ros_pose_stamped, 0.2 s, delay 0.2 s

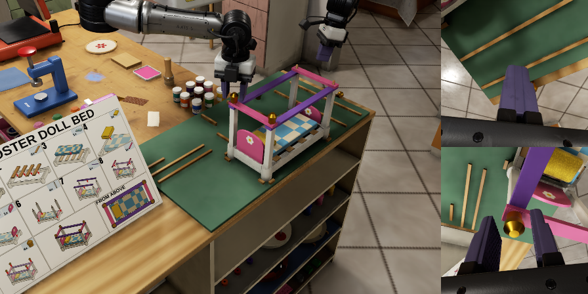R 546 -250 231, 0 1 -100, 78 62 0, 34. L 496 145 197, -3 -21 -98, -86 51 -8, 0. Base. Camera 1293 -849 817, -63 46 -63, 59 81 1
right_pose: {position: {x: 0.5465, y: -0.2498, z: 0.2312}, orientation: {x: -0.435, y: -0.900, z: -0.003, w: 0.001}}
right_gripper: {position: 0.0344}
left_pose: {position: {x: 0.4963, y: 0.1449, z: 0.1966}, orientation: {x: 0.489, y: -0.866, z: 0.085, w: 0.067}}
left_gripper: {position: 0.0000}
base: {forward: 0.0000, left: 0.0000, turn_left: 0.000}

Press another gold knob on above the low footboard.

right_pose: {position: {x: 0.5471, y: -0.2504, z: 0.2748}, orientation: {x: -0.435, y: -0.900, z: -0.003, w: 0.001}}
left_pose: {position: {x: 0.4430, y: 0.0971, z: 0.1596}, orientation: {x: 0.422, y: -0.904, z: 0.054, w: 0.036}}
left_gripper: {position: 0.0370}
base: {forward: 0.0000, left: -0.0001, turn_left: 0.000}
